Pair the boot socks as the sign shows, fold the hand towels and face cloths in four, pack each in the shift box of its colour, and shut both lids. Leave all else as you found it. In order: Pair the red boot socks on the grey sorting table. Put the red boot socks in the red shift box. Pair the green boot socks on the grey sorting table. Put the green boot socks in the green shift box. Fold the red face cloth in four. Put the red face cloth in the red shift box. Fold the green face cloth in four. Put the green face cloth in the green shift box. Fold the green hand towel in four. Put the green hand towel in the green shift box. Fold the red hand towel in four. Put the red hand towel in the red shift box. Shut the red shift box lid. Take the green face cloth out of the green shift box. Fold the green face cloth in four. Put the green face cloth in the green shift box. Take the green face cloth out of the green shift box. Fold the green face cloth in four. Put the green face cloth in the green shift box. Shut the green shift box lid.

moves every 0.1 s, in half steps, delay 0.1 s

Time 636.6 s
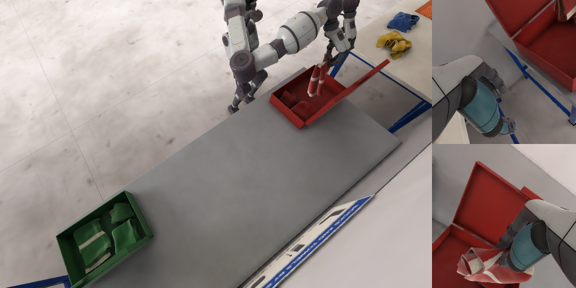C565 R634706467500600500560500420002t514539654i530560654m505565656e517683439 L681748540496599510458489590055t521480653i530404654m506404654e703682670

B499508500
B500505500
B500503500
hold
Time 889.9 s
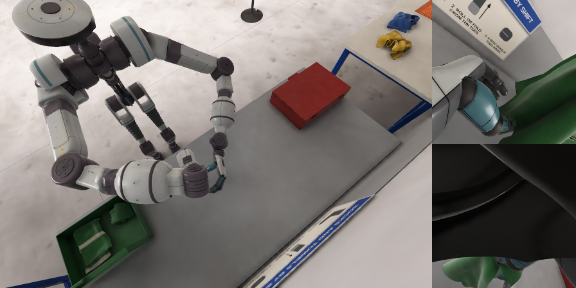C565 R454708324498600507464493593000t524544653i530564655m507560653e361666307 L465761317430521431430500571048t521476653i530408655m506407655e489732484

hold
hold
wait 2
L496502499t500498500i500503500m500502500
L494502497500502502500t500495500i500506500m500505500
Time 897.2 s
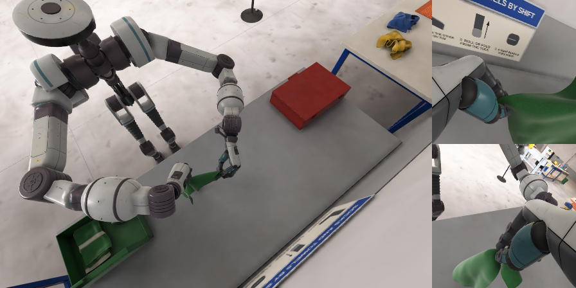C565 R447716311502600504532495595000t523543653i530564655m506560653e331671295 L486740326443564449434501575000t519453654i530437655m506438654e492726486

R502518486502528500500 L516452500516502484500
R504518488502528498500e469504494 L514452498515502482500
R506518489501528496500 L511452495515502482500
R506516489501528496500 L509452495516500482500
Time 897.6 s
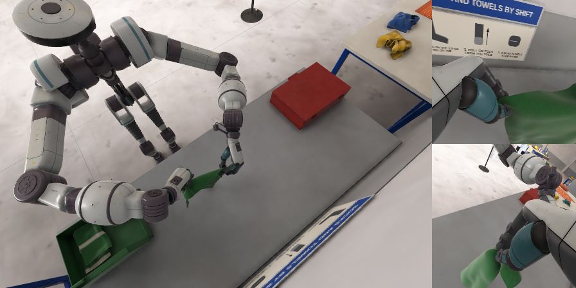C565 R447720308502600505550495586000t523544653i530564655m506560653e325672293 L490731326451576457435500576000t519453654i530437655m506438654e496719480

R506518489502528498500m501491495 L507454495517500480500
R508520489502528498500 L507452495517500480500
R509520489502528498500 L507452495516500482500
R509520491500526498500e478500497 L507454495515500482500
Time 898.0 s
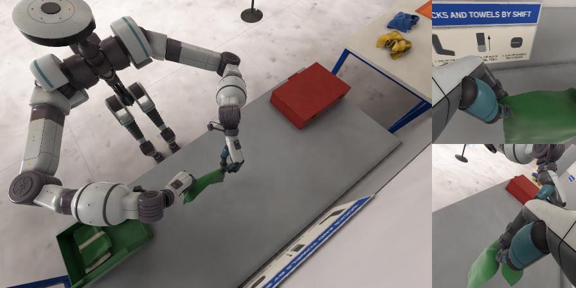C565 R449724306504600506567493574000t522544653i530564655m507561654e320674293 L492721326462586467435500576000t519453654i530437655m506438654e499712472

R509518493500524498500e482496498 L505458495514500484500
R509514495500520498500e484498498 L505466495512500485500
R505512495500514498500e488502498 L503472496509500489500
R503508494500510498500 L502482498507500493500
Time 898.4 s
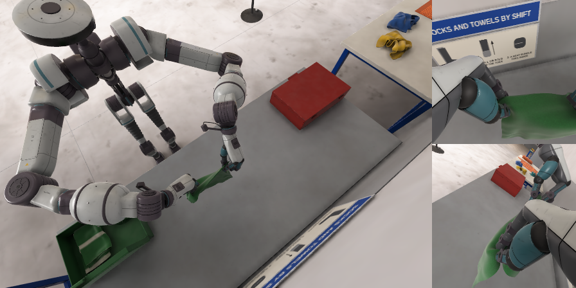C565 R451727305506600505578492562000t522544653i530563655m507562654e318673292 L493714325472593476435500576000t519453654i530437655m506438654e501706464

R501504496
hold
hold
hold
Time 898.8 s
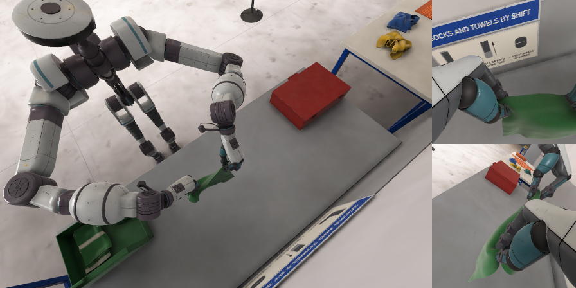C565 R452728305508600506580490559000t522544653i530563655m507562654e317674292 L493712324474594478435500576000t519453654i530437655m506438654e501705463

hold
R500500500500500500500 L502498500
hold
hold
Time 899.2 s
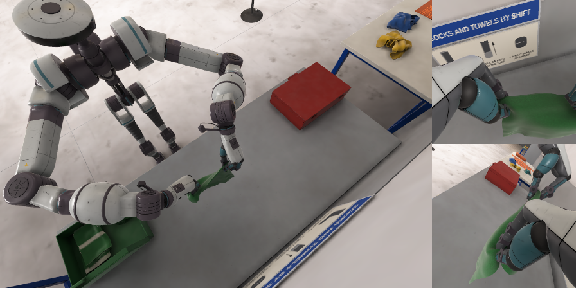C565 R452728305508599506580490559000t522544653i530563655m507562654e317674292 L493712324474594478435500576000t519453654i530437655m506438654e501705463

hold
Rt503532487i498478490
Rt502520493i499490496m499500498
Rt500495499i500517502m499513500
